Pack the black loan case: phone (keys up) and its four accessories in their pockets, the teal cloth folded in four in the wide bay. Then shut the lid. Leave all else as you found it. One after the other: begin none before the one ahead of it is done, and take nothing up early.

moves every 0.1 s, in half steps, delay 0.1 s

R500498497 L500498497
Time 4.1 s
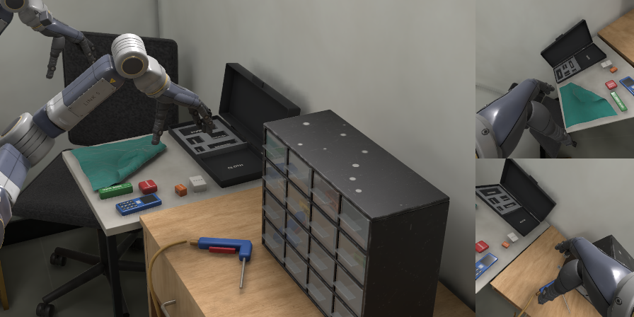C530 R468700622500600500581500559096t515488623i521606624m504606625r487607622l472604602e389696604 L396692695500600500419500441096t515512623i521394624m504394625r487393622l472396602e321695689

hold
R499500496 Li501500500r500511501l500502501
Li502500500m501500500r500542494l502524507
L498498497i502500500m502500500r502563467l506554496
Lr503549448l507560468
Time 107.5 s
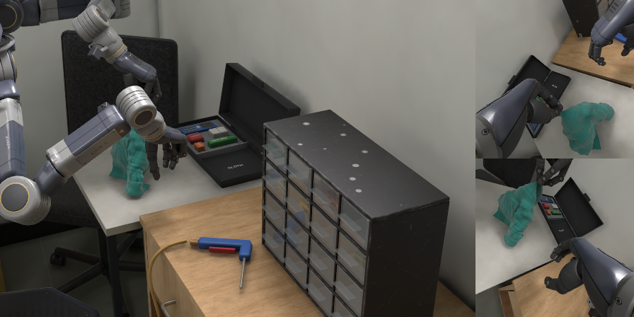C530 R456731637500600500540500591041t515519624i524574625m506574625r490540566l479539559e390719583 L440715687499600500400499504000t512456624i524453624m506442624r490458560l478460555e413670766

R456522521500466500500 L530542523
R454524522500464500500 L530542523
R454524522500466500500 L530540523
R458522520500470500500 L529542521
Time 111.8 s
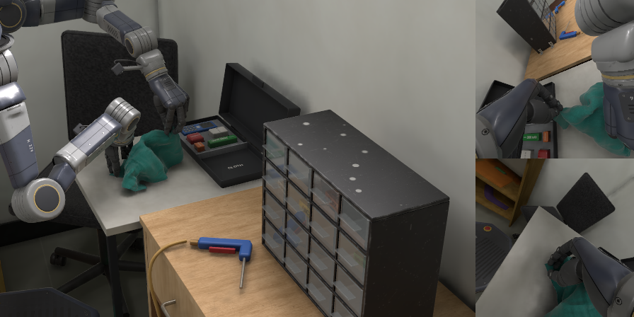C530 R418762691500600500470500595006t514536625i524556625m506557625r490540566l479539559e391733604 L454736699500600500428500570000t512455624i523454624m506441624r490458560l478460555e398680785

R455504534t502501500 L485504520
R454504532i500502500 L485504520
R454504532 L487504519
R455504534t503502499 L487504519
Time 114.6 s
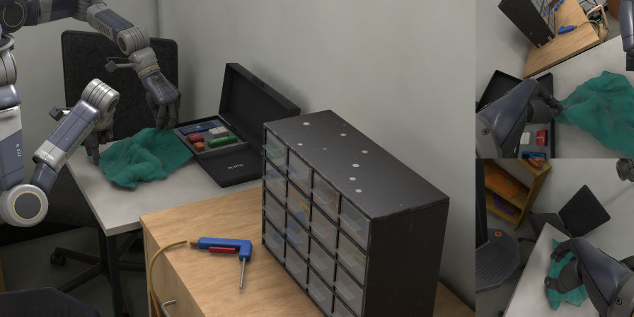C530 R409745678500600500467500594040t515520624i523575626m506574625r490540566l478539560e383734602 L448739710500600500428500570000t512455624i523454624m506441624r490458560l478460555e388681794

R531540544500472500500
R533546548502470499500
R530548543502472499500
R517542527502482499500
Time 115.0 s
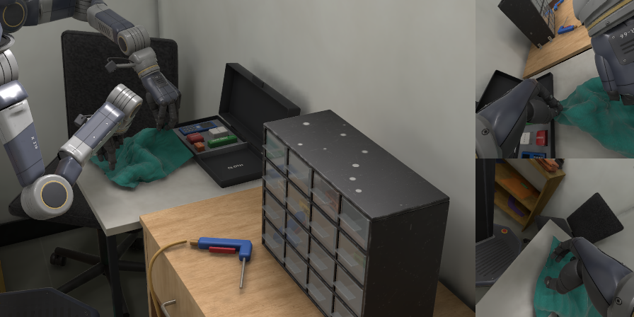C530 R416754688500600500448500585040t515520624i523575626m506574625r490540566l478539560e396731605 L448739710500600500428500570000t512455624i523454624m506441624r490458560l478460555e388681794

R504536509
R497528500
R498520497e495500496
R499510498e502498496
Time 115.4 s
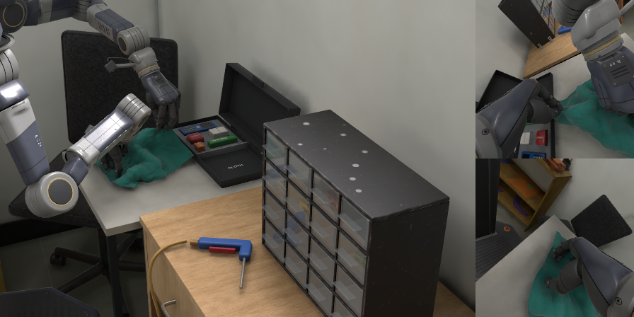C530 R417761690500600501444500583040t515520624i523575626m506574625r490540566l478539560e398731607 L448738710500600500428500570000t512455624i523454624m506441624r490458560l478460555e388681794

R499504498e503498500
Rt500505500i500495500m500495500e501500502
hold
Rt500505500i500495500m500495500
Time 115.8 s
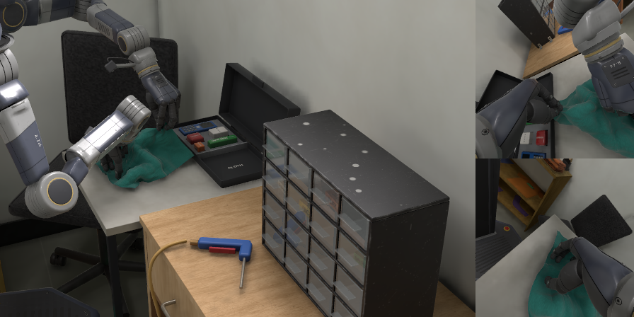C530 R417762690500600501444499583036t515521624i524573625m506571625r490540566l478539560e398730606 L448739710500600500428500570000t512455624i523454624m506441624r490458560l478460555e388681794

Rt500504500i500495500m500495500
Rt500504500i500495500m500495500
Rt500504500i500495500m500495500
Rt500504500i500495500m500495500
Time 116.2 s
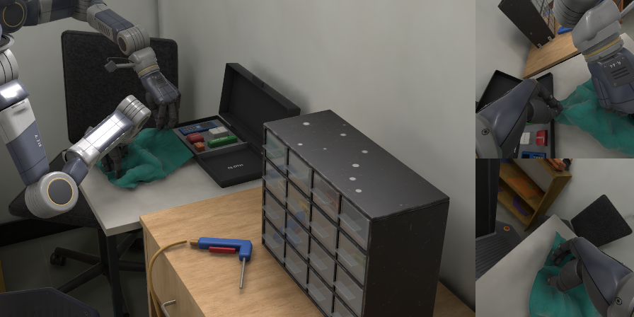C530 R417762690500600501444499583026t515525624i524567625m506565625r490540566l478539560e398730606 L448739710500600500428500570000t512455624i523454624m506441624r490458560l478460555e388681794

Rt500505500i500495500m500495500
Rt500505500i500495500m500495500
Rt500505500i500495500m500495500
Rt500505500i500495500m500495500
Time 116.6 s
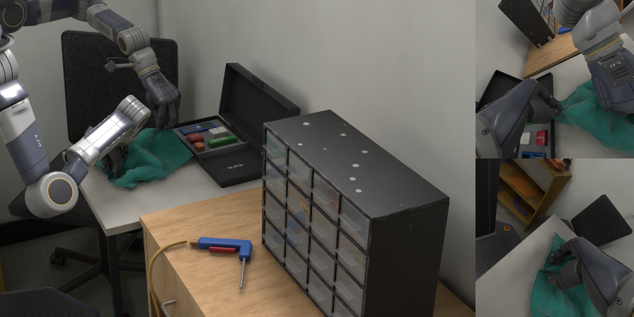C530 R417762690500600501444500583016t515529625i524560625m506559625r490540566l478539560e398730606 L448739710500600500428500570000t512455624i523454624m506441624r490458560l478460555e388681794

Rt500506500i500495500m500495500
Rt500506500i500495500m500494500
Rt500507500i500495500m500494500
Rt500507500i500495500m500494500
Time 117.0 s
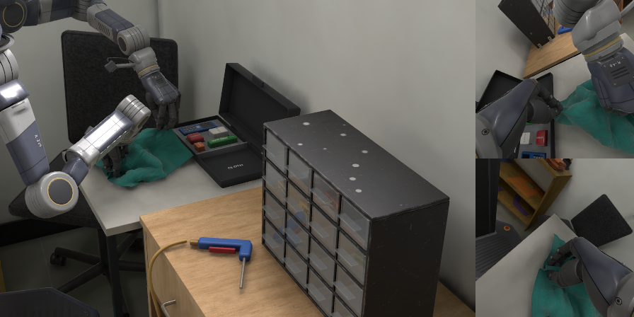C530 R417762690500600500444500583003t515534625i524553626m506551626r490540566l478539560e398730606 L448739710500600500428500570000t512455624i523454624m506441624r490458560l478460555e388681794

Rt500508499i500494499m500495499
Rt500510499i500494499
Rt501508498i499498499
Rt501513496i498496498m499494497r500500498l501500498
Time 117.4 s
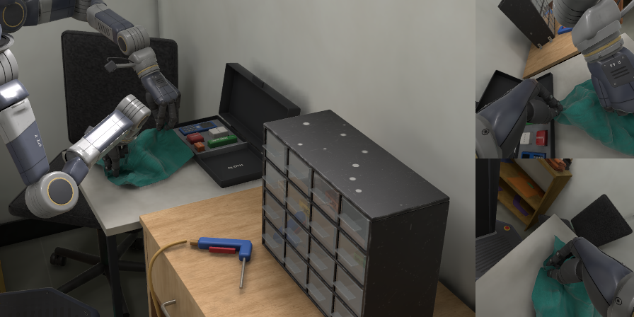C530 R417761690500600500444500583000t514536626i524549625m507549626r490540566l478539560e398730606 L448739710500600500428500570000t512455624i523454624m506441624r490458560l478460555e388681794

Rt502516495i498496499m499493497r500500497
Ri499496499l501500497
Rr500500497
R498498501r500500497l501500498 L502496496500504500500
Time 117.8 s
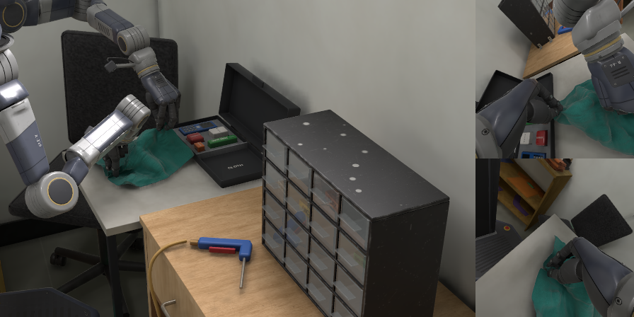C530 R417761690500600500444500583000t514536626i523548625m507549626r490540563l479539557e398730606 L448739710500600500428500570000t512455624i523454624m506441624r490458560l478460555e388681794

R500484500r500500497l500500498 L506488491500508500500
R499466498r500500497l500500498 L509480484500510500500
R497454495l500500498 L511476480500514500500
R495448489500502500500r500501497l500501498 L512476479500516500500
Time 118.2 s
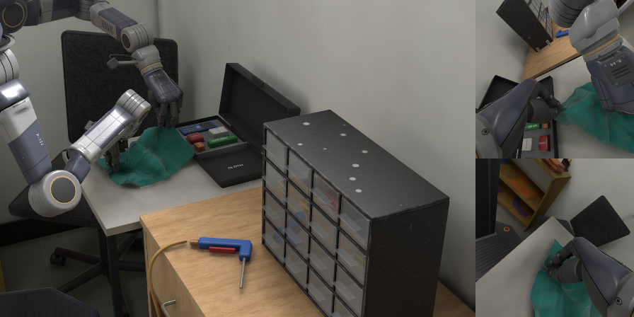C530 R417757690500600500444500583000t514536626i523547625m507549626r490540560l479539554e400730606 L450736707500600500433500574000t512455624i523454624m506441624r490458560l478460555e390680793

R493442480500504500500l500501498 L512476479500514500500
R492442474500506500500r500501498 L512476479500514500500
R492442471500506500500r500501498l500501498 L512474479500514500500
R492442471498506501500 L512476479499516498500e520488483
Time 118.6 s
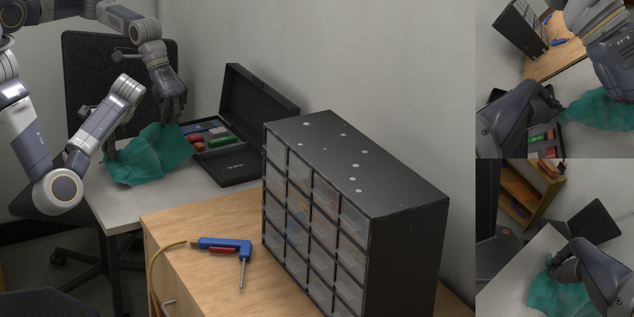C530 R416744685500600501447500585000t514536626i523547625m507549626r490541557l478541552e402727604 L453731703500600500442500581000t512455624i523454624m506441624r490458560l478460555e394678789

R491444470498506501500r500501499l500501499 L513476481499516498500e522488480
R491444470500506500500r500502499 L512476482500514500500
R492444471500506500500e520476479 L509480484500512500500
R493450476500506500500e527464469 L506486488500508500500
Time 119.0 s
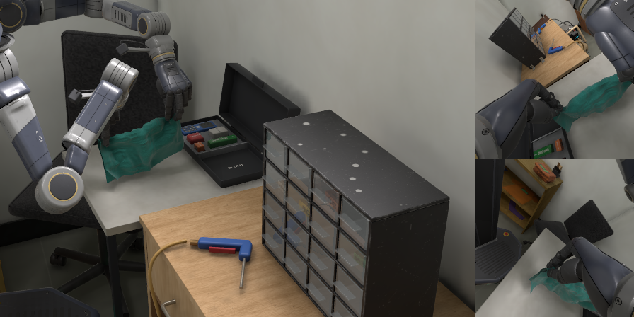C530 R415732679501600501451500587000t514536626i523547625m507549626r490543556l478542551e404724601 L456726699500600500451500587000t512455624i523454624m506441624r490458560l478460555e399676785

R493460480500506500500e521466471
R495474486
R497488495 L498498501
hold
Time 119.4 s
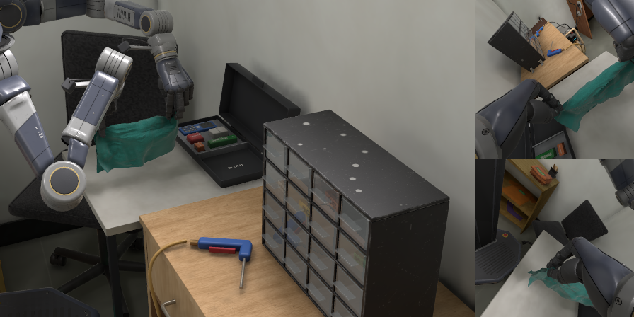C530 R414724675501600501454500589000t514536626i523547625m507549626r490543555l478542551e408718596 L457724697500600500453500588000t512455624i524453624m506441624r490458560l478460555e400676784

hold
Lt504496499i499502499m500502500
Lt504495499i499503499r500500499l500500499
Lt504494498r500500498l500499498
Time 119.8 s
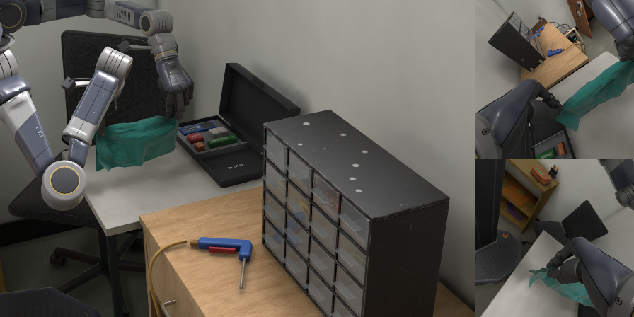C530 R414724675500600501453500588000t514536626i523547625m507549626r490543555l478542551e408718596 L457724697500600500453500588000t512455624i524454624m506441625r490458560l478460555e400676784

Lt504493498i499503499m500503499r500499497
Ll501499498
Lr500499498
Ll500499499
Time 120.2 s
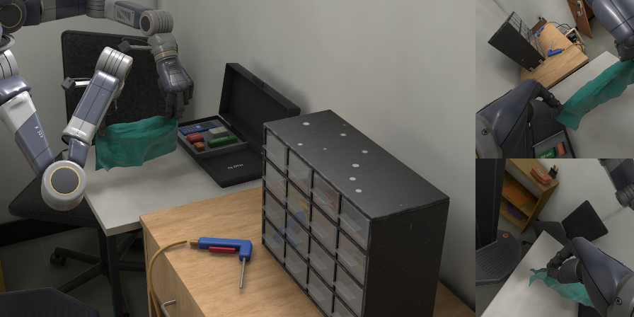C530 R414724675500600501453500588000t514536626i523547625m507549626r490543555l478542551e408718596 L457724698500600500453500588000t512455624i524453625m506441625r490457557l478458552e400676784

hold
Lr500500499l500500499
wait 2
R497514500 L498514501
R497528502 L497528502
R489536512 L490536514t503496499i499503499m500502499l500500501
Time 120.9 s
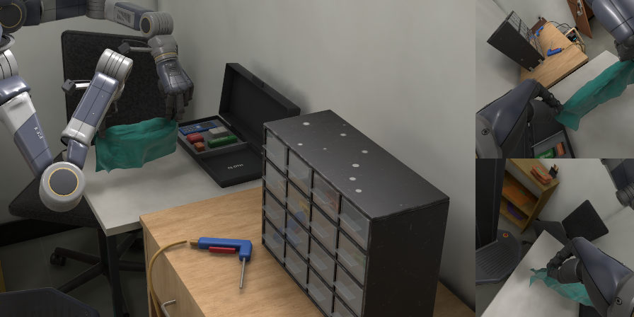C530 R414727675500600501453500588000t514536626i523547625m507549626r490543555l478542551e407719596 L457727698500600500453500588000t512455624i524453625m506441625r490457556l478458551e400677784

R483538524 L484538526t503498499i499502499m500501499r500500502l501501502
R478534535 L479534536r500501503l501501503
R475528542 L476528543e465514530
R475526544 L475526544t503496499r500501502e465512527
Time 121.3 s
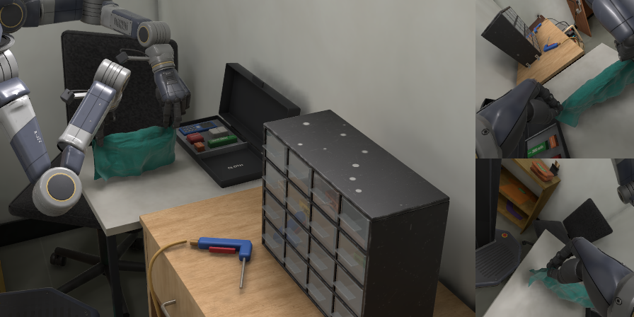C530 R410735682500600500453500588000t514536626i523547625m507549626r490543555l478542551e403724600 L453735705500600500453500588000t513455623i523456624m506441624r490458559l479459553e394682789

R475526544500500500500 L474526543t503497499m500501500l500500501e462514526
R475530542 L474530540
R477532538 L477532538
R477534538 L476534536
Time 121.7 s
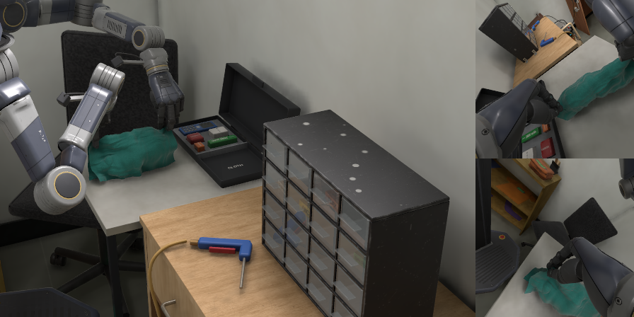C530 R406741691500600500453500588000t514536626i523547625m507549626r490543556l478542551e404726604 L449741713500600500453500588000t512456623i523456624m506441625r490459560l478459554e387685794

R479536536 L476534536
R479534536 L479536536
R477534538e499508520 L479534536e465514512
R477534538e501506519 L477534538
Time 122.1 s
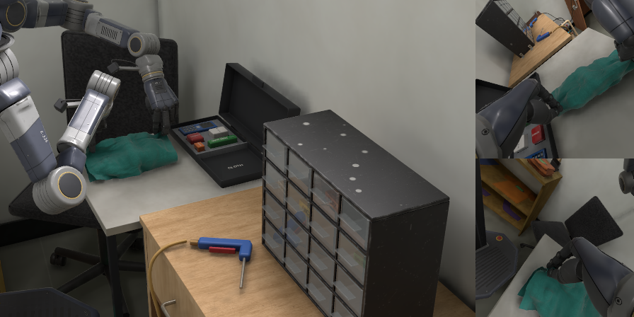C530 R401749699500600500453500588000t514536626i523547625m507549626r490543555l478542551e402729609 L444749721500600500453500588000t512456623i523456624m506441625r490459560l478459554e378690797

R479536536 L479534536
R478536535 L478536535
R478534535 L478534535
R482528530 L480528531
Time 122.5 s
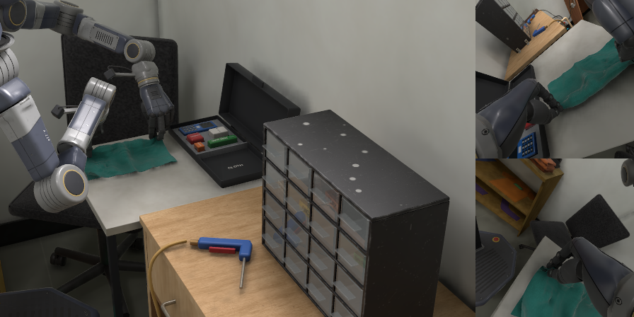C530 R397757707500600500453500588000t514536626i523547625m507549626r490543556l478542551e402731614 L440757730500600500453500588000t512456623i523456624m506441625r490459560l478459554e370694800

R487522524i499497499 L486522525t503497500
R492510513t501510497i500502500m499499498r500499502l500499501 L492512513t503502501i502494502m500499500r500500502l500500501
R497500502t501500498i501511501m499510499r500498506l501498505 L497500502t503510501i502487502m500495500r500500503l501502503
Rt501492499i501515501m499517500r500499506l500499506 Lt503516500i501485501m500493500r500500504
